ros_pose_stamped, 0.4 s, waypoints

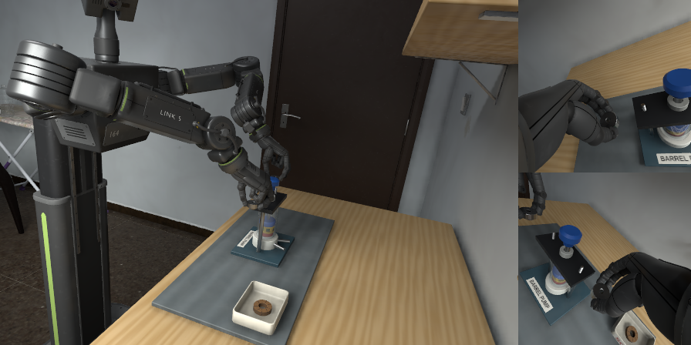R 561 -109 178, -9 22 -97, 92 38 0, 20, tips 13 22 105, 20 55 106, 5 55 105, -8 35 48, -18 34 43. L 550 97 180, 10 -22 -97, -92 -39 -1, 20, tips 12 -21 104, 20 -54 105, 5 -54 105, -8 -34 49, -18 -34 43. Base. Camera 803 -817 503, -30 90 -32, 93 34 10
right_pose: {position: {x: 0.5615, y: -0.1087, z: 0.1781}, orientation: {x: -0.551, y: -0.826, z: -0.066, w: 0.099}}
right_gripper: {position: 0.0204}
right_thumb: {thumb_x: 0.0129, thumb_y: 0.0219, thumb_z: 0.1046}
right_index: {index_x: 0.0202, index_y: 0.0548, index_z: 0.1055}
right_middle: {middle_x: 0.0054, middle_y: 0.0551, middle_z: 0.1052}
right_ring: {ring_x: -0.0083, ring_y: 0.0348, ring_z: 0.0477}
right_little: {little_x: -0.0182, little_y: 0.0343, little_z: 0.0434}
left_pose: {position: {x: 0.5501, y: 0.0966, z: 0.1804}, orientation: {x: 0.826, y: -0.550, z: 0.104, w: 0.066}}
left_gripper: {position: 0.0205}
left_thumb: {thumb_x: 0.0118, thumb_y: -0.0208, thumb_z: 0.1044}
left_index: {index_x: 0.0198, index_y: -0.0537, index_z: 0.1053}
left_middle: {middle_x: 0.0055, middle_y: -0.0541, middle_z: 0.1054}
left_ring: {ring_x: -0.0080, ring_y: -0.0338, ring_z: 0.0486}
left_little: {little_x: -0.0179, little_y: -0.0340, little_z: 0.0433}
base: {forward: 0.0000, left: 0.0000, turn_left: 0.000}

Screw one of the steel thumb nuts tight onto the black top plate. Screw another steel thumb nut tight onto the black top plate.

right_pose: {position: {x: 0.5711, y: -0.0553, z: 0.1908}, orientation: {x: -0.455, y: -0.882, z: -0.058, w: 0.109}}
right_gripper: {position: 0.0057}
right_thumb: {thumb_x: 0.0140, thumb_y: 0.0370, thumb_z: 0.0999}
right_index: {index_x: 0.0189, index_y: 0.0466, index_z: 0.1033}
right_middle: {middle_x: 0.0050, middle_y: 0.0477, middle_z: 0.1029}
right_ring: {ring_x: -0.0084, ring_y: 0.0349, ring_z: 0.0474}
right_little: {little_x: -0.0180, little_y: 0.0343, little_z: 0.0434}
left_pose: {position: {x: 0.5712, y: 0.0432, z: 0.1917}, orientation: {x: 0.882, y: -0.455, z: 0.107, w: 0.056}}
left_gripper: {position: 0.0060}
left_thumb: {thumb_x: 0.0128, thumb_y: -0.0350, thumb_z: 0.1010}
left_index: {index_x: 0.0187, index_y: -0.0465, index_z: 0.1032}
left_middle: {middle_x: 0.0050, middle_y: -0.0463, middle_z: 0.1019}
left_ring: {ring_x: -0.0080, ring_y: -0.0345, ring_z: 0.0480}
left_little: {little_x: -0.0181, little_y: -0.0355, little_z: 0.0429}
base: {forward: 0.0001, left: -0.0003, turn_left: -0.001}
